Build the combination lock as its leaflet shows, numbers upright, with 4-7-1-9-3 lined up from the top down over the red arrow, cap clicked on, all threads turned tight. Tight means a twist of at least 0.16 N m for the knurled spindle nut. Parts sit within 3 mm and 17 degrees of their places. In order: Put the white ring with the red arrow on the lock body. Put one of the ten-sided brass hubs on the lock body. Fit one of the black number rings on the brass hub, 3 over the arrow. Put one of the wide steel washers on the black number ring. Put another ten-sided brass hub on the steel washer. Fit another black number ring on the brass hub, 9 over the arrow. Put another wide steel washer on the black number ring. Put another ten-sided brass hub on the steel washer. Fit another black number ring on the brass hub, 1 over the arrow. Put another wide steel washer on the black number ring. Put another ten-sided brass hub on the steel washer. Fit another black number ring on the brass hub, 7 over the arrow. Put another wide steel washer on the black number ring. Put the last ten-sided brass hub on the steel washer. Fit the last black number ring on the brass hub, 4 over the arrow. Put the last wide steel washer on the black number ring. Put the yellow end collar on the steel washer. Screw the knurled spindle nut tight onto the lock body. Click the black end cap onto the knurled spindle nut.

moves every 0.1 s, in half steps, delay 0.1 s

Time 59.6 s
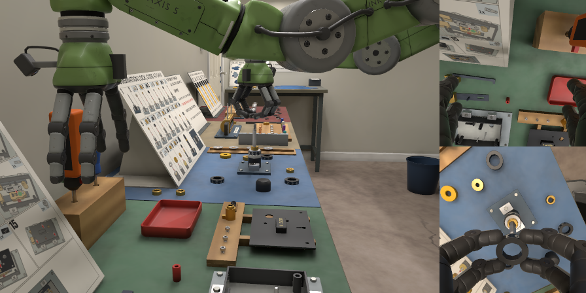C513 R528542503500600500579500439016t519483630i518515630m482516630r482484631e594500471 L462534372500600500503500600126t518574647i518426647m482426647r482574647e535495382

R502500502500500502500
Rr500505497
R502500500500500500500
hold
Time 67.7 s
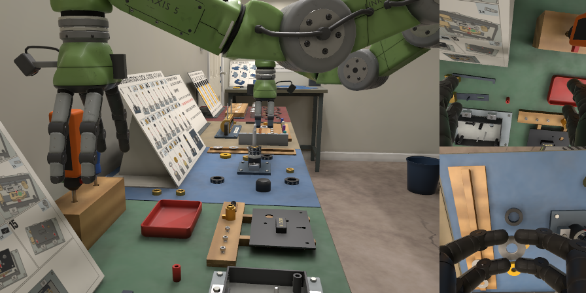C513 R536552530499600501488501401005t519488630i518510630m482509630r482489630e591509479 L462534372500600500503500600126t518574647i518426647m482426647r482574647e535495382

R474454415
R473462413
R474472417
R478482427
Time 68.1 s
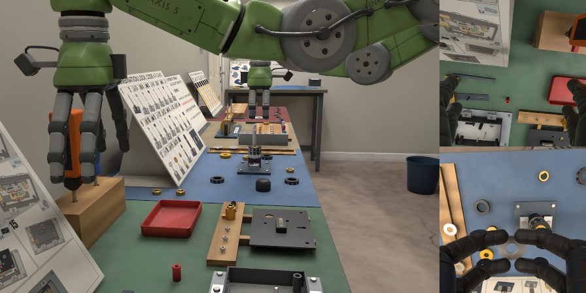C513 R530544512500600501488501401005t519488630i518510630m482509630r482490630e593506473 L462534372500600500503500600126t518574647i518426647m482426647r482574647e535495382

R485490448
R490496467
R497498482
R501500494
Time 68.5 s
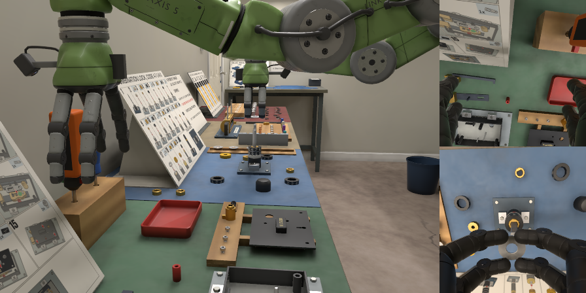C513 R528542503500600500488500401005t519488630i518510630m482509630r482490630e593505471 L462534372500600500503500600126t518574647i518426647m482426647r482574647e535495382

hold
hold
R502512500
R500524500500500498500e498506500
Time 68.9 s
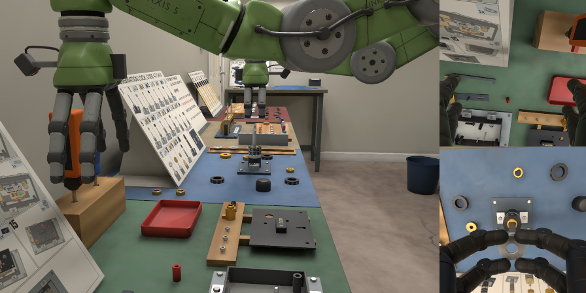C513 R527544503500600500488500401005t519488630i518510630m482509630r482490630e593506471 L462534372500600500503500600126t518574647i518426647m482426647r482574647e535495382

R502526500e502506500
R502524500e504508497
R502524500
R502524500
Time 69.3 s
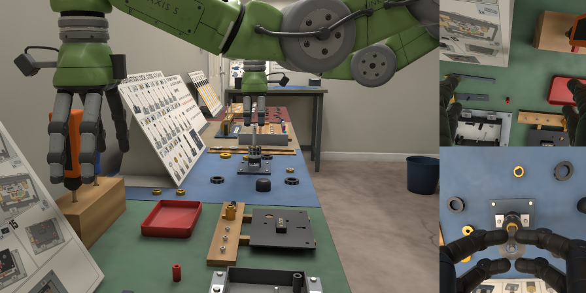C513 R527549503501600500488500401005t519488630i518510630m482509630r482490630e593508471 L462534372500600500503500600126t518574647i518426647m482426647r482574647e535495382

R502524500
R502526500
R504534499
R502540500
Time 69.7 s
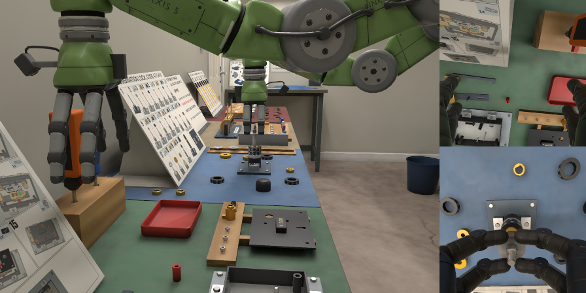C513 R527556503501600500488500401005t519488630i518510630m482509630r482490630e594511471 L462534372500600500503500600126t518574647i518426647m482426647r482574647e535495382

R502536500
R502528500i500496499
R502514502t500499500i500500499m500500499r500501499
R502504500t500495501i500506500m500506500r500495500
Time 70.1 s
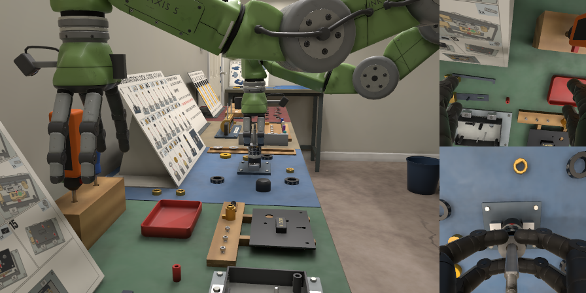C513 R527562503501600500488500401005t519488630i518510630m482509630r482490630e595514471 L462534372500600500503500600126t518574647i518426647m482426647r482574647e535495382

Rt500492501i500510501m500511501r500491501
Rt500492501i500511501m500511501r500489501
Ri500507501r500493501
Ri500503500m500503500
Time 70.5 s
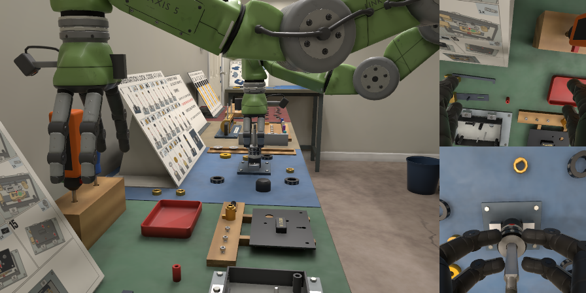C513 R527562503501600500488500401024t519480631i518520631m482519630r482480631e595514471 L462534372500600500503500600126t518574647i518426647m482426647r482574647e535495382

R502496500
R504482499t500498500i500502500m500502500r500498500
R504464499
R502440500m500502500
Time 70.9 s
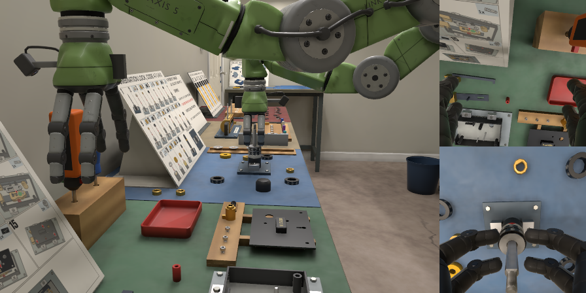C513 R527558503501600500488500401027t519478630i518522631m482521631r482478631e595513471 L462534372500600500503500600126t518574647i518426647m482426647r482574647e535495382

R499426496
R482428477500502500500
R462446456500504500500
R447476440500506500500
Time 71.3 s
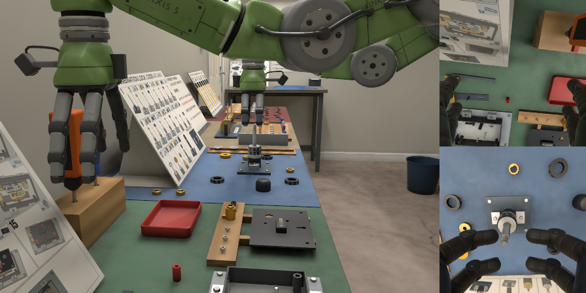C513 R523544498500600500487500401028t519478630i518522631m482522631r482478631e591506471 L462534372500600500503500600126t518574647i518426647m482426647r482574647e535495382

R440504429500506500500
R439520425498504500500
R439528427498504500500
R441534429498506502500
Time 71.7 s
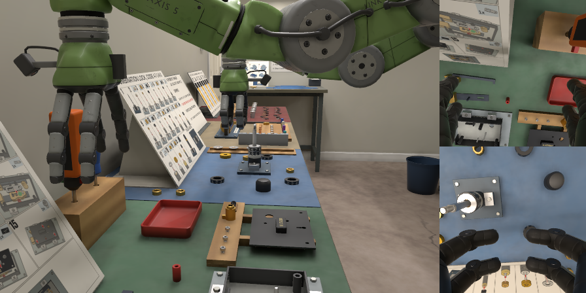C513 R510548483502600500483500401028t519478630i518522631m482522631r482478631e582508469 L462534372500600500503500600126t518574647i518426647m482426647r482574647e535495382

R444538430500506502500
R444542432500506502500
R444544432499506504500
R444548434499506504500
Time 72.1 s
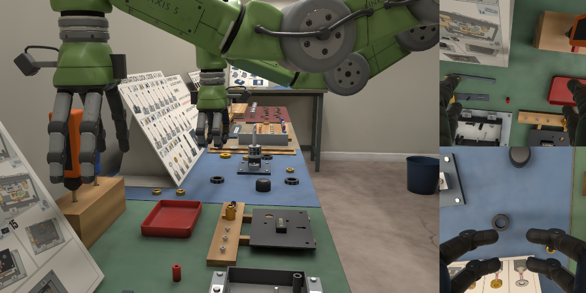C513 R497557468502600501479501402028t519478630i518522631m482522631r482478631e572512465 L462534372500600500503500600126t518574647i518426647m482426647r482574647e535495382

R447550436499506504500
R454550445
R464548455499504504500
R477538469498506502500
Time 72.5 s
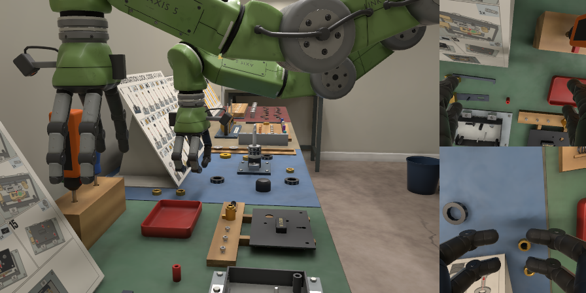C513 R487568455501600501475501403028t519478630i518522631m482522631r482478631e563512461 L462534372500600500503500600126t518574647i518426647m482426647r482574647e535495382

R487526484498506502500
R497512494
R502504500
hold
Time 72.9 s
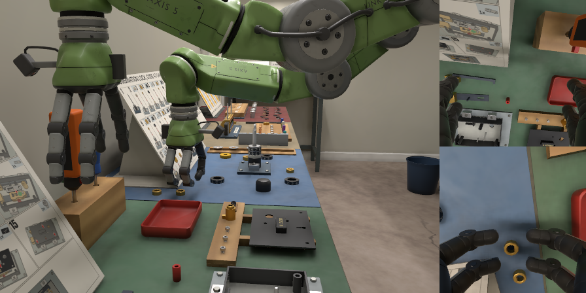C513 R485571453501600500473500404028t519478630i518522631m482522631r482478631e562512460 L462534372500600500503500600126t518574647i518426647m482426647r482574647e535495382

Re504482499
Re500484500
hold
hold
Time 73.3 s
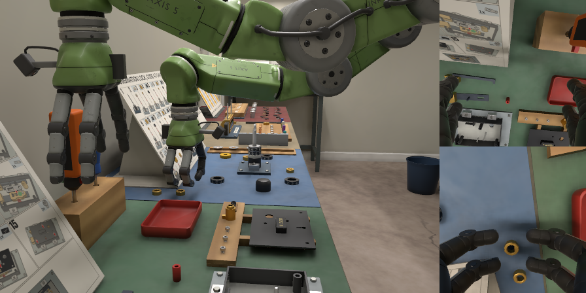C513 R485571453500600500473500404028t519478630i518522631m482522631r482478631e562510460 L462534372500600500503500600126t518574647i518426647m482426647r482574647e535495382

hold
hold
R502498502
hold
R502498502
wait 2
R505512503500498502500
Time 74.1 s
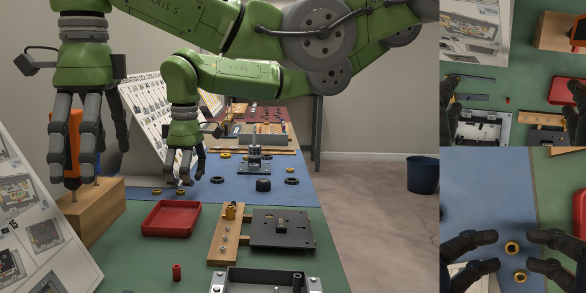C513 R485571453500600500473500404028t519478630i518522631m482522631r482478631e562510460 L462534372500600500503500600126t518574647i518426647m482426647r482574647e535495382

R505524503500496502500
R505530503
R502526502
R504520499
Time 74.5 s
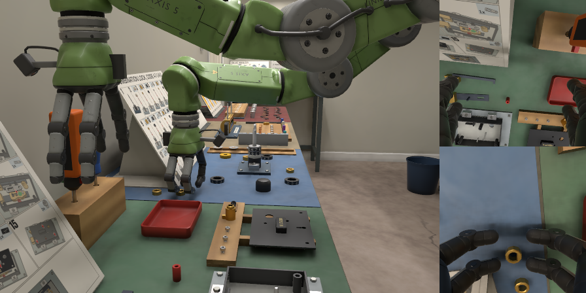C513 R485577454500600500474500403028t519478630i518522631m482522631r482478631e562512461 L462534372500600500503500600126t518574647i518426647m482426647r482574647e535495382

R502510500t500504500i500497500m500497500r500503500
R502506502t500506500i500495500m500495500r500505500
Ri500495500r500505500
Ri500495500m500495500r500505500
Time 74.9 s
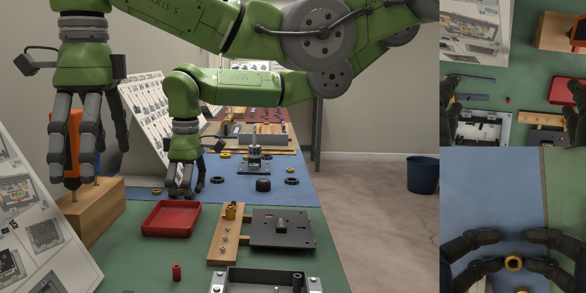C513 R485579454500600500474500403020t519483630i518519631m482519631r482482631e562512461 L462534372500600500503500600126t518574647i518426647m482426647r482574647e535495382

Rt500502500i500495500m500495500r500505500
R504498499t500502500i500495500m500499500r500501500
Rt500503500i500495500
Rt500503500i500495500m500501499r500500499
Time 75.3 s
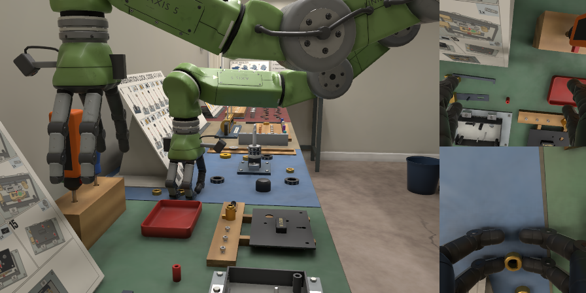C513 R485579453500600500474500403012t519485631i518513631m482518631r482483631e563512461 L462534372500600500503500600126t518574647i518426647m482426647r482574647e535495382

Rt500503500i500495500
Rt500504500i500495500
Ri500495500
Rt500503500i500495500
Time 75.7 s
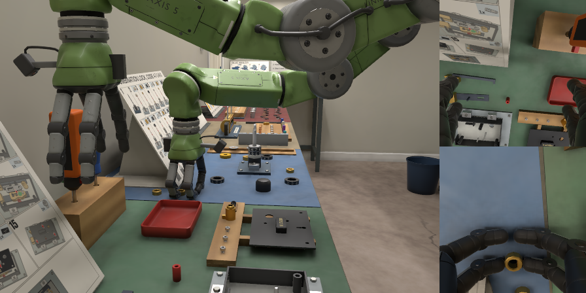C513 R485579453500600500474500403002t519490631i518508631m482519631r482483631e563512461 L462534372500600500503500600126t518574647i518426647m482426647r482574647e535495382

Rt500503500
Rt500503500
Rt500503500
Rt500504500
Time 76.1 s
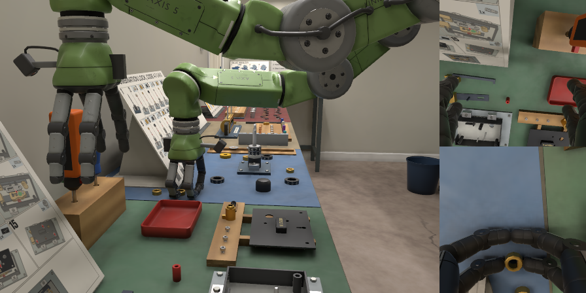C513 R485579453500600500474500403000t519492631i518505631m482519631r482483631e562512461 L462534372500600500503500600126t518574647i518426647m482426647r482574647e535495382

Rt500502499
Rt500501498i500495497m500496498r500504498
R502496502m500495498r500505498
R502488502t500502498i500494497
R507476505500498500500i500495497
R519460519500486500500
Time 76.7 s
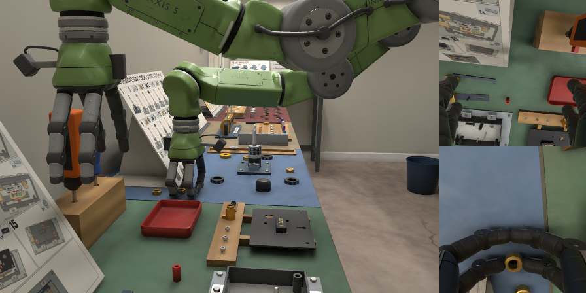C513 R485577454500600500475500403000t519492631i518504631m482517630r482484630e563512461 L462534372500600500503500600126t518574647i518426647m482426647r482574647e535495382

R530448536500474500500
R543440552500458500500
R553434564500446498500
R558436569502436498500t500502499i500497498m500497499r500503499
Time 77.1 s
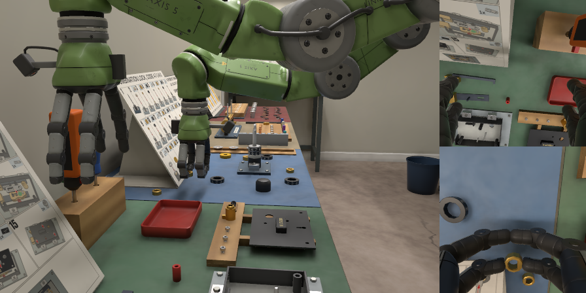C513 R492566462499600500498500400000t519492631i518504631m482517630r482484630e571512465 L462534372500600500503500600126t518574647i518426647m482426647r482574647e535495382

R558440569502430498500
R559444571502430498500
R561446575502428498500t500501499
R563452577502428498500
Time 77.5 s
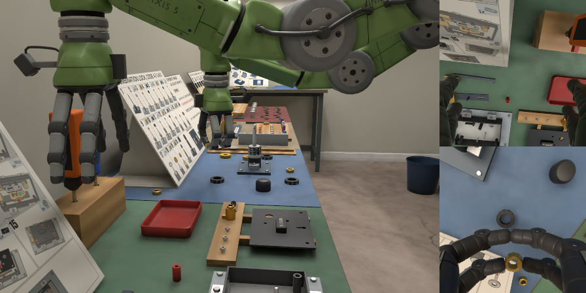C513 R504553478499600500547501412000t519492631i518504631m482518630r482484630e581508469 L462534372500600500503500600126t518574647i518426647m482426647r482574647e535495382

R566458578500428498500i500497498
R568464582500428498500
R568470580502430498500
R561480573502434498500
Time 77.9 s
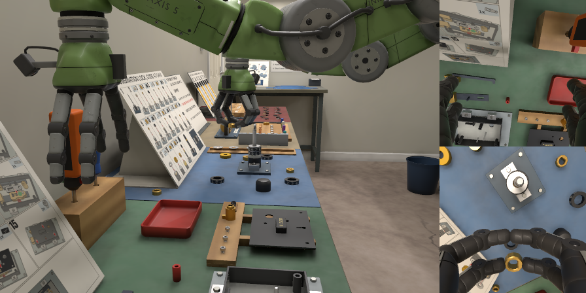C513 R518545495499600499585501448000t519491630i518504630m482518630r482484630e590502471 L462534372500600500503500600126t518574647i518426647m482426647r482574647e535495382

R553488564502442498500t500501499
R540492546502456498500
R527496530502470498500
R512498514502484500500i500498498
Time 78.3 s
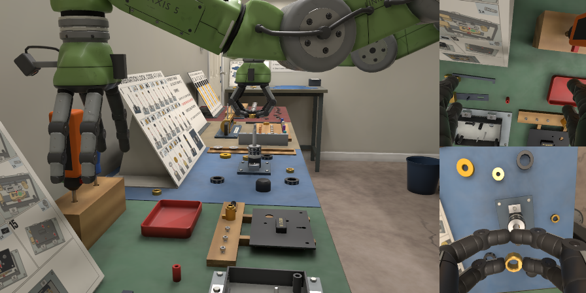C513 R527542507500600499599500484000t519491630i518504630m482518630r482484630e594498472 L462534372500600500503500600126t518574647i518426647m482426647r482574647e535495382

hold
hold
hold
R504500499
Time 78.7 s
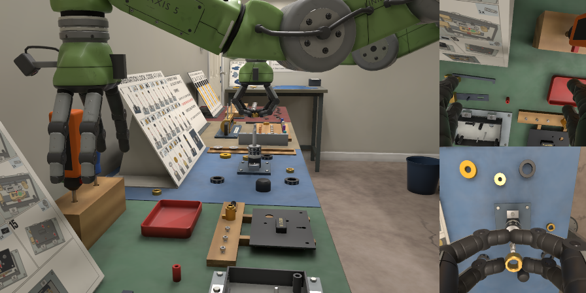C513 R528542508500600500599500488000t519491630i518504630m482518630r482484630e594498472 L462534372500600500503500600126t518574647i518426647m482426647r482574647e535495382

hold
hold
R500512500502500500500
R500524500506500499500
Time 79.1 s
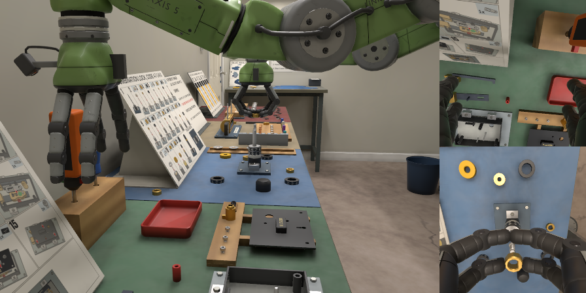C513 R528543508500600501599500488000t519491630i518504630m482518630r482484630e594499472 L462534372500600500503500600126t518574647i518426647m482426647r482574647e535495382

R500526500
R502524500
R502524500
R502524500
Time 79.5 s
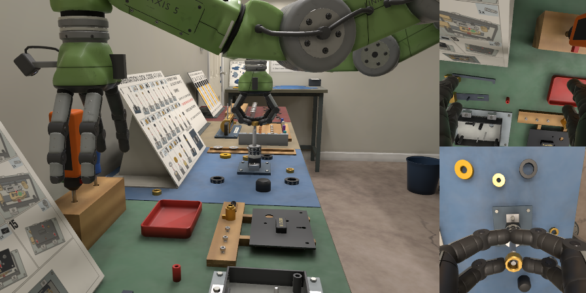C513 R528549508500600503599500488000t519491630i518504630m482518630r482484630e595502471 L462534372500600500503500600126t518574647i518426647m482426647r482574647e535495382

R502524500e502524500
R502526500e502524500
R502532500e504518497
R502538500
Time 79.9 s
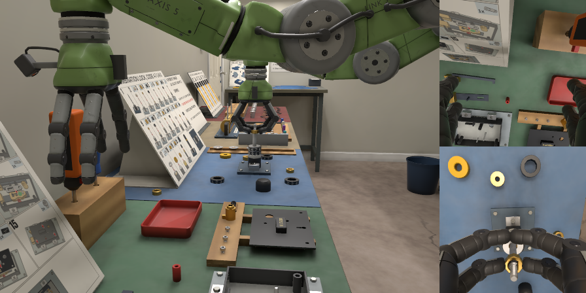C513 R528555508500600503599500488000t519491630i518504630m482518630r482484630e595506471 L462534372500600500503500600126t518574647i518426647m482426647r482574647e535496382

R502536500
R502528502i500498499
R502516502t500498500i500502500m500499499r500501499
Rt500492501i500511501m500501500r500498500
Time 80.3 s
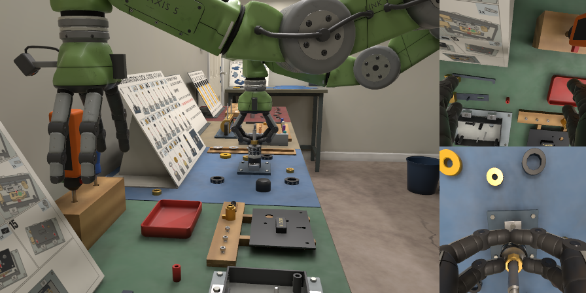C513 R528561508500600503599500488000t519491630i518505630m482518630r482484630e595508471 L462534372500600500503500600126t518574647i518426647m482426647r482574647e535496382

Rt500488502i500516501m500503501r500496501
Rt500490500i500515500r500495500
Ri500509500m500502500
Rm500501500r500498500
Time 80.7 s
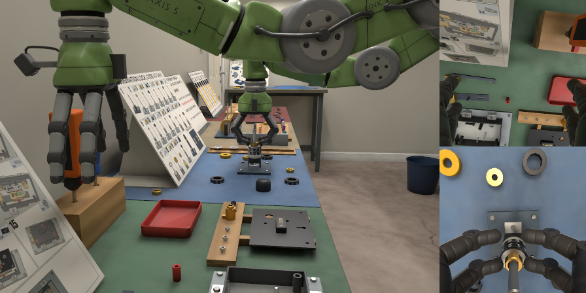C513 R528562508500600503599500488024t519479631i518520630m482520631r482480630e595508471 L462534372500600500503500600126t518574647i518426647m482426647r482574647e535496382

Ri500501500
hold
R504500497
hold
R502500498
hold
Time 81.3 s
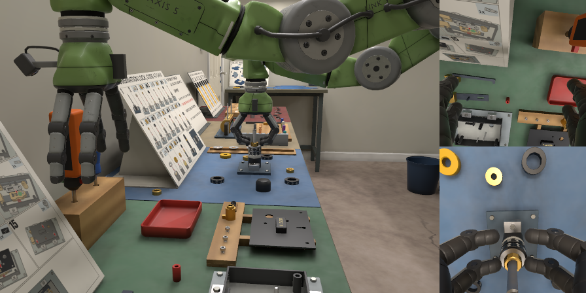C513 R528562508500600503599500488026t519479630i518521631m482521631r482479631e596509471 L462534372500600500503500600126t518574647i518426647m482426647r482574647e535496382

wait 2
R502484500t500498500i500502500m500502500r500498500
R502466500
R502446500m500502500
R505438503500502500500
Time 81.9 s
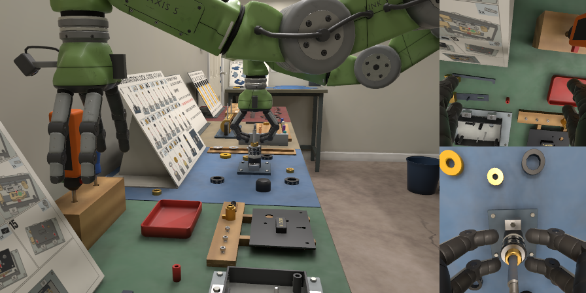C513 R528557508500600503599500488029t519477630i518522631m482522631r482477631e595506471 L462534372500600500503500600126t518574647i518426647m482426647r482574647e535496382

R514468522500512500500
R523506543498522500500
R527534554498530500500
R530550558498536500500
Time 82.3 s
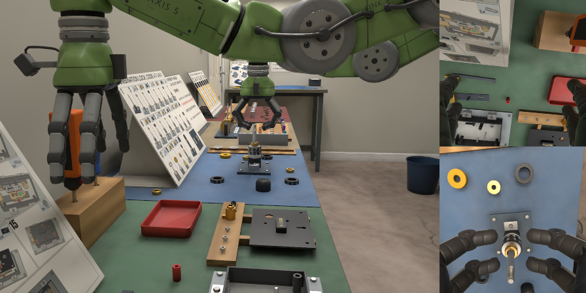C513 R531553514500600502597501477030t519477630i518523631m482523631r482477631e595506473 L462534372500600500503500600126t518574647i518426647m482426647r482574647e535496382

R530554558500538500500
R530552556500536500500
R529550550500536502500
R526546544500536502500
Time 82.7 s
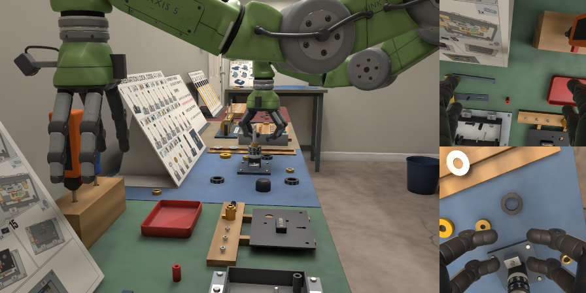C513 R537565527500600500587500451030t519477630i518523631m482523631r482477631e594511476 L462534373500600500503500600126t518574647i518426647m482426647r482574647e535496382

R520532535500532500500
R514520522500524500500
R508510509502512500500
R502502502502504500500
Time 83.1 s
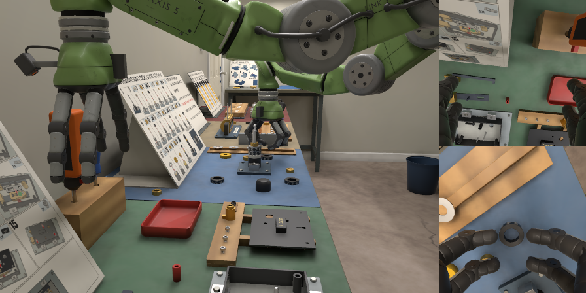C513 R540571533500600499575499434030t519477630i518523631m482523631r482477631e594513478 L462534373500600500503500600126t518574647i518426647m482426647r482574647e535496382

hold
hold
R502512500
R500526500500500502500
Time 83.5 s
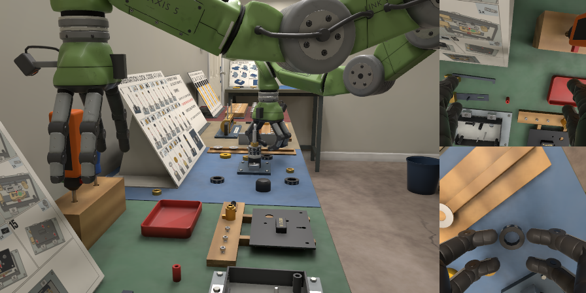C513 R540571533500600500575500434030t519477630i518523631m482523631r482477631e594513478 L462534372500600500503500600126t518574647i518426647m482426647r482574647e535496382

R500530500
R502526500
R502520500
R502514500
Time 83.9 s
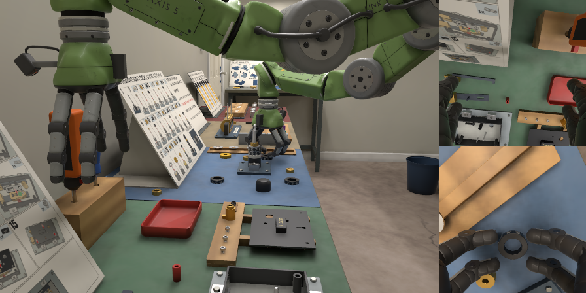C513 R540578533500600500575500433030t519477630i518523631m482523631r482477631e594515478 L462534373500600500503500600126t518574647i518426647m482426647r482574647e535496382

hold
hold
hold
Rt500506500i500495500m500495500r500505500
hold
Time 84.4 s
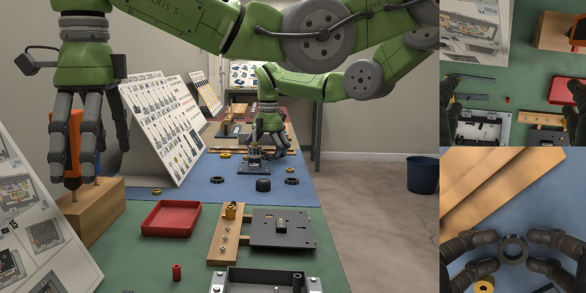C513 R540579534500600500575500434030t519477630i518523631m482523631r482477631e594515478 L462534372500600500503500600126t518574647i518426647m482426647r482574647e535496382

Ri500495500m500495500r500505500
Rt500503500i500495500m500495500r500505500
Ri500495500m500495500r500505500
Rt500502500m500499500
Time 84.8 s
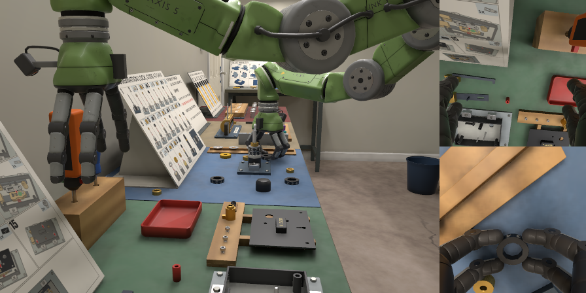C513 R540579534500600500575500434018t519483630i518517631m482517631r482483631e594515478 L462534373500600500503500600126t518574647i518426647m482426647r482574647e535496382

Rt500499500i500498499m500498499r500502499
Rt500500498i500496497m500495497r500505497
R502494498t500500499i500497498m500496498r500503498
R502484498m500497498
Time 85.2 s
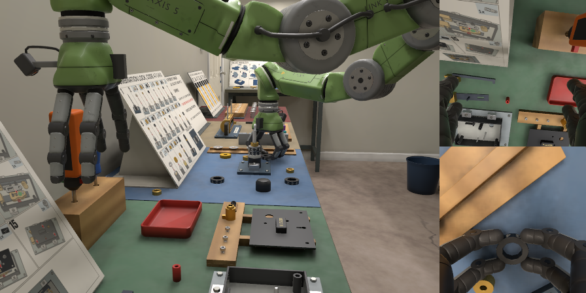C513 R540579534500600500575500434017t519483630i518516630m482516631r482483631e594515478 L462534372500600500503500600126t518574647i518426647m482426647r482574647e535496382

R501464496500494500500i500498499r500504498
R498442490500482500500m500498499
R492428479500474500500
R489418469500468500500m500497499
